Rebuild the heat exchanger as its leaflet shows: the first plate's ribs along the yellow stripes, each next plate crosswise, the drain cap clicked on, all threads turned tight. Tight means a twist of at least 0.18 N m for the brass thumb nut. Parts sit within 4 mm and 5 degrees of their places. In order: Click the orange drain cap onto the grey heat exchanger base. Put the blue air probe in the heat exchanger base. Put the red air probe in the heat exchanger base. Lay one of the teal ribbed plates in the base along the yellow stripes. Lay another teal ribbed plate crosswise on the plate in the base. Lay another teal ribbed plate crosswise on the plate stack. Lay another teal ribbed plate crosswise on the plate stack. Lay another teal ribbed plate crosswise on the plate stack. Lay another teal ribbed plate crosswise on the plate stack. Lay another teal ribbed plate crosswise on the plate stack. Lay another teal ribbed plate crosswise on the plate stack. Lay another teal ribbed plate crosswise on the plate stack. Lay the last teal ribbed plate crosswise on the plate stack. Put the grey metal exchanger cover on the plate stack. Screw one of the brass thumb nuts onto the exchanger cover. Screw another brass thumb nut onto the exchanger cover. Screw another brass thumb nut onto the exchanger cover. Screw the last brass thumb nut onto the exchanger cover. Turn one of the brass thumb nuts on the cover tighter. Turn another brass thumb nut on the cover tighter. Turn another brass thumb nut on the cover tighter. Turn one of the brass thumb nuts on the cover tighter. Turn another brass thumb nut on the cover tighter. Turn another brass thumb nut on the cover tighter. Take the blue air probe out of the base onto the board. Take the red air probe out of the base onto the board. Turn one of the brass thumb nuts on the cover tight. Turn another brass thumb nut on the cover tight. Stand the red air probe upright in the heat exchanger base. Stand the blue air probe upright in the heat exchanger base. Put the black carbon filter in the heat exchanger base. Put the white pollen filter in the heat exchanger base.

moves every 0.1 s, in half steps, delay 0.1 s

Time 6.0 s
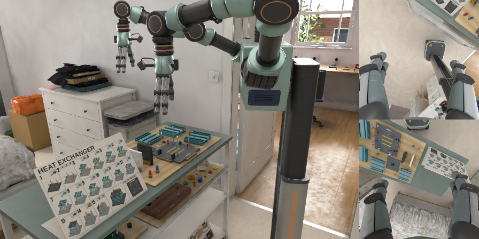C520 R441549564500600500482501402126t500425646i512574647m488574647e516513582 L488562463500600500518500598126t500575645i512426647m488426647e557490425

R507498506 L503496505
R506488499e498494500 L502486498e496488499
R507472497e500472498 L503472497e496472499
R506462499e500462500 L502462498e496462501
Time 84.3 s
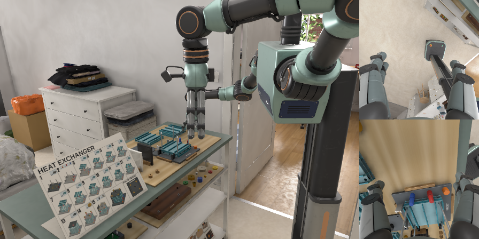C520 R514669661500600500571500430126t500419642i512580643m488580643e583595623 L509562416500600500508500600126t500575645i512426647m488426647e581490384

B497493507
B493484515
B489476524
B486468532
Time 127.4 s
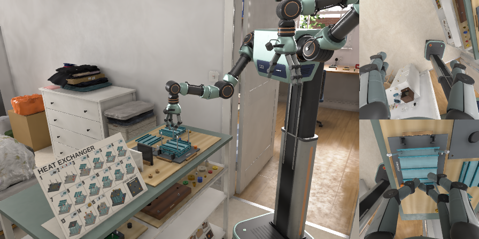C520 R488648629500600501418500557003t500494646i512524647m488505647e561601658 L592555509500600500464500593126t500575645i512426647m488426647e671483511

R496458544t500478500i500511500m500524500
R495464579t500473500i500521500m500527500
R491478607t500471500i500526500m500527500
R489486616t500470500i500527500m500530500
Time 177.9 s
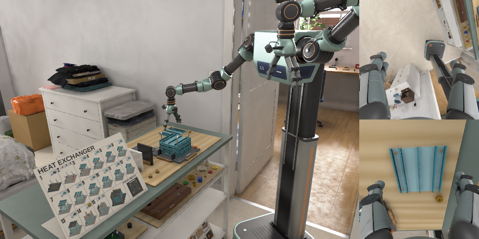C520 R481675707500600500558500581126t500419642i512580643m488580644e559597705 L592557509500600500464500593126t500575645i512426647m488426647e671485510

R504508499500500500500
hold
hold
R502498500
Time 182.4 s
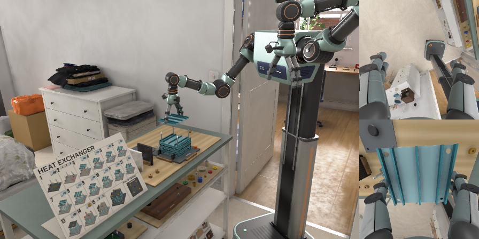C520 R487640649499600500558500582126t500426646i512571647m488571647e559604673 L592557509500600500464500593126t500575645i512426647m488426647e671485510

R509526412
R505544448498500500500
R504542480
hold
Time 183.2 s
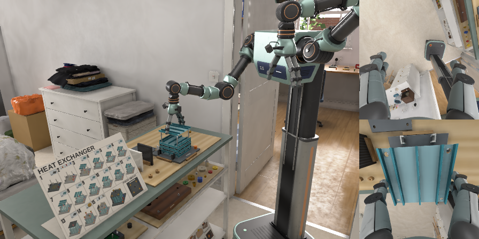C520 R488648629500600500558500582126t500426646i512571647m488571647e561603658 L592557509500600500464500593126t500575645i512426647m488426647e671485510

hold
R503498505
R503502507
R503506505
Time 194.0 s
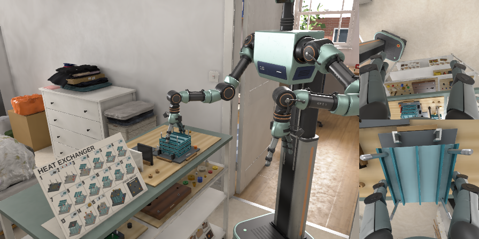C520 R488662629499600500558501582126t500425646i512574647m488574646e563604659 L592629497500600500426501432126t500575645i512426647m488426647e671578499

Rt500497498i500503498m500503498
Ri500503498m500504498
Rt500498499
Ri500502499
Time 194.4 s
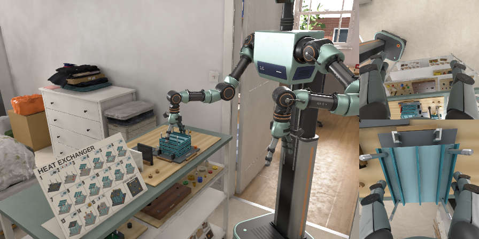C520 R488662629499600500558500582126t500422643i512577645m488577645e563604659 L592629497500600500426501432126t500575645i512426647m488426647e671578498

hold
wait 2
R502484502
R502464502
R505442497
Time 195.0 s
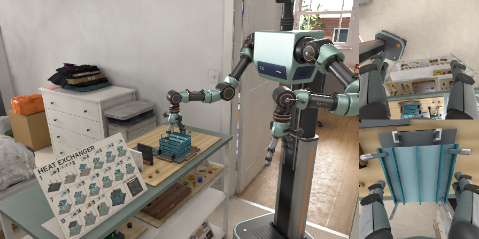C520 R488661629499600500558501582126t500420643i512578644m488579644e563604659 L592629497501600500426501432126t500575645i512426647m488426647e671578498

R507428487500500498500
R514420466
R521414443
R523424442
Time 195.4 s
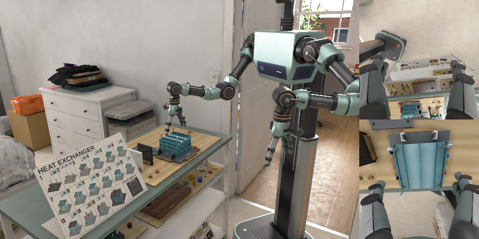C520 R490646625500600500557500582126t500420643i512578644m488579644e562602655 L592629497501600500426500432126t500575645i512426647m488426647e671578498

R519444453
R512468474
hold
R501498504
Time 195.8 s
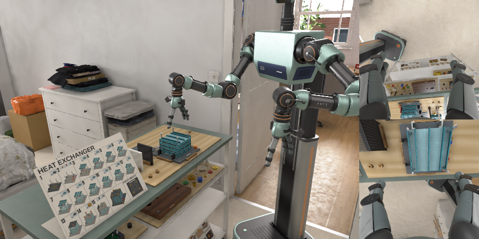C520 R493634615500600500558500582126t500420643i512578644m488579644e563599646 L592629497500600500426501432126t500575645i512426647m488426647e671578499

hold
hold
Lt500503499i500497499m500497499
Lt500512493i500488494m500488494
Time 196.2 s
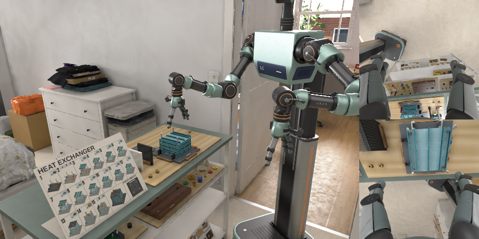C520 R493634615500600500558500582126t500420643i512578644m488579644e563599646 L591629497500600500426500432126t500575645i512426647m488426647e671578499

Lt500521486i500479487m500479487
Lt500522482i500476484m500476484
Lt500516486i500482487m500482487
hold
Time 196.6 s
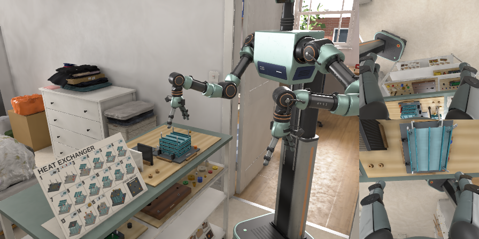C520 R493634615500600500558500582126t500420643i512578644m488579644e563599646 L592629497501600500426501432126t500594634i512408636m488408636e671578498

hold
hold
hold
B500501498
B499505494
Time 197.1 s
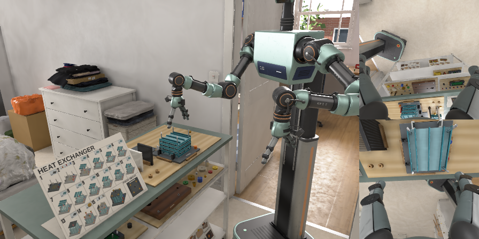C520 R493634615500600500558500582126t500420643i512578644m488579644e563599646 L592629497500600500426501432126t500602626i512398629m488398629e671578499

B499509489
B499513484
B498516479
B497520474
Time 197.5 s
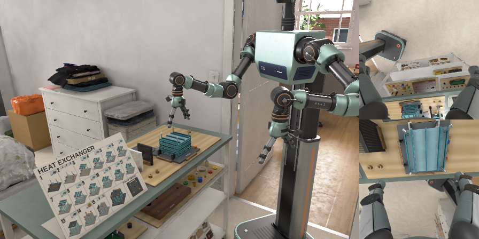C520 R494634617500600500560500580126t500420643i512578644m488579644e565599645 L589629496500600500424500435126t500602626i512398629m488398629e668578495

B497524470
B498528465
B497531460
B497534456
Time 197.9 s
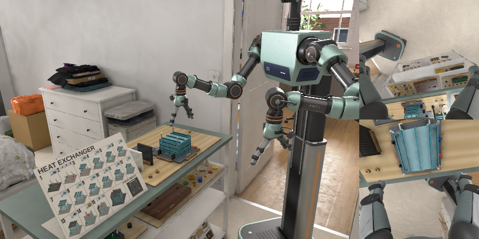C520 R499634621500600500567500574126t500420643i512578644m488579644e572599643 L582629493500600500419500442126t500602626i512398629m488398629e661578484

B497537451
B497540448
B496544444
B496547440
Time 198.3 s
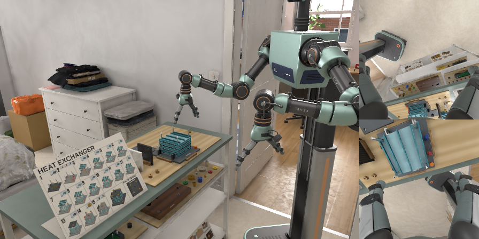C520 R506634628500600500577500564126t500420643i512578644m488579644e581599639 L570629488501600500411500454126t500602626i512398629m488398629e646578469

B496549436
B497552433
L502498500 B497555429
B496556427
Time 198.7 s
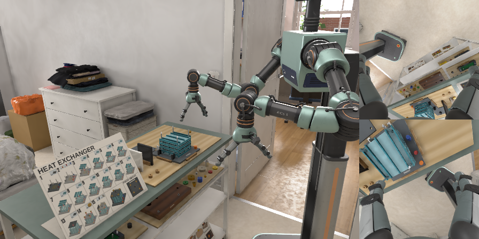C520 R517634634500600500588500548126t500420643i512578644m488579644e593599631 L553629485500600500404500472126t500602626i512398629m488398629e624578451

B496558425
B496560422
B496562421
B496564418
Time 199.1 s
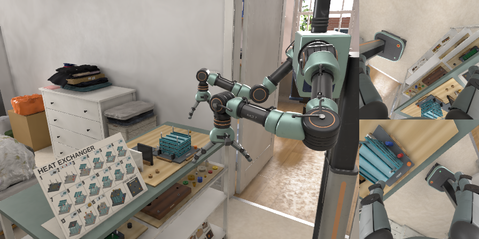C520 R531634639500600500596500527126t500420643i512578644m488579644e605599619 L533629486501600500400501495126t500602626i512398629m488398629e594578437

B497564417
R500498500500500498500 B497565416
B496565416
B496567414
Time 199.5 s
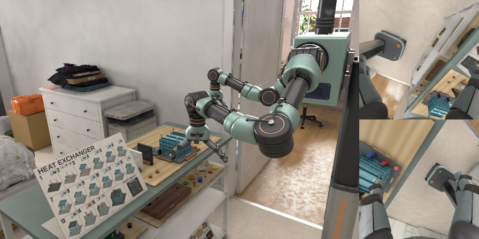C520 R548634641500600500600500501126t500420643i512578644m488579644e614599604 L511629492500600500402500520126t500602626i512398629m488398629e558578430

R504500499 B497566415
B497566414
B496567413
B496566415
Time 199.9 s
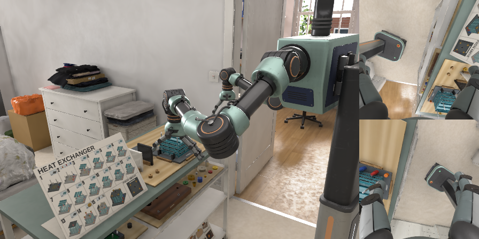C520 R566634638501600500597499475126t500420643i512578644m488579644e619599585 L491629505500600500411500545126t500602626i512398629m488398629e520578432

B497566416
B497565417
B496564416
B496563418
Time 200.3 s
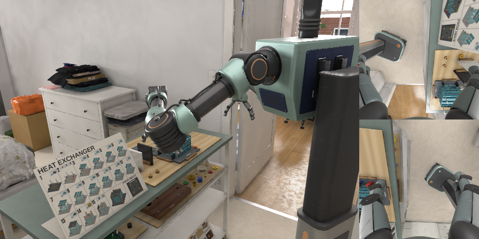C520 R581634631501600500587499451126t500420643i512578644m488579644e619599566 L475629521500600500425501566126t500602626i512398629m488398629e484578443

B496560423
B496560423
B496558425
B497555429
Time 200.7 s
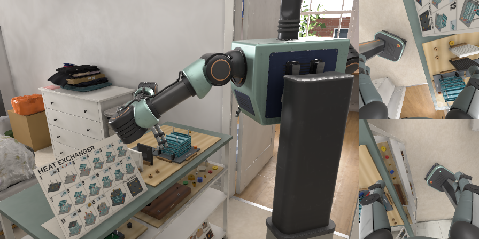C520 R594634621500600499573499432126t500420643i512578644m488579644e615599548 L464629540500600499443501582126t500602626i512398629m488398629e455578462

B497552432
B496550435
B496548438
B497545442
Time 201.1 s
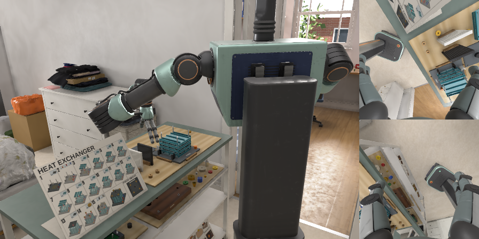C520 R603634610500600499557499418126t500420643i512578644m488579644e609599535 L459629558500600499462501592126t500602626i512398629m488398629e433578484

B497543445
B496539450
B496536453
B497532458
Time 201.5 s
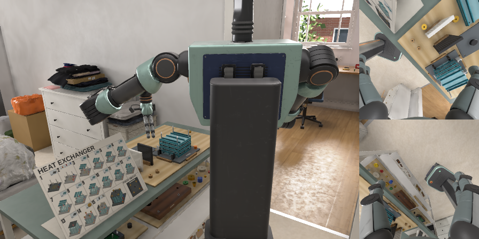C520 R608634600500600499542499409126t500420643i512578644m488579644e601599525 L457629573500600499478501598126t500602626i512398629m488398629e419578504

B497529462
B497526467
B498521472
B498518476
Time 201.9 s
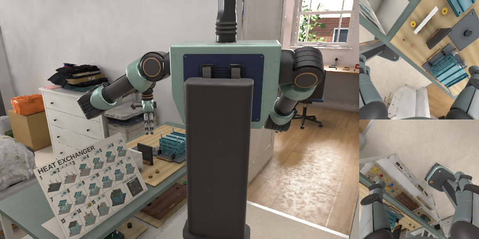C520 R611634593500600499532499405126t500420643i512578644m488579644e595599519 L458629583500600499489501599126t500602626i512398629m488398629e412578519

B498514481
B499511487
B500507492
B500503496
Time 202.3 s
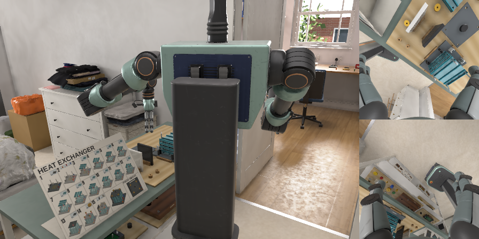C520 R612634589500600499526499403126t500420643i512578644m488579644e592599516 L459629589500600499495501600126t500602626i512398629m488398629e409578527

hold
hold
hold
hold
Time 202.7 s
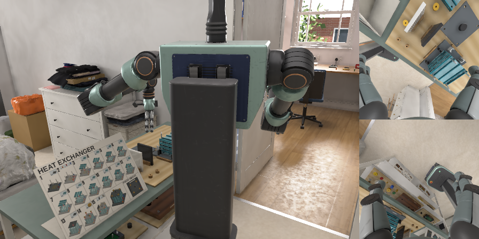C520 R612634589500600499525499403126t500420643i512578644m488579644e591599516 L459629590500600499496501600126t500602626i512398629m488398629e409578528

hold
hold
hold
hold
